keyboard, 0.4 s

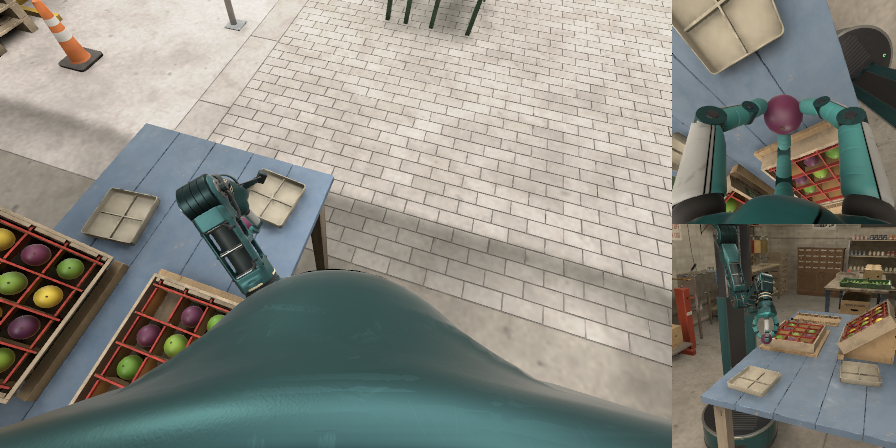R -232 660 348, 0 100 1, 15 1 -99, 44, tips 0 -31 152, 26 15 152, -26 15 152. Base. Camera 799, 0 88 47, 100 0 0

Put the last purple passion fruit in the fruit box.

> a47 f1 s99 q12 x15
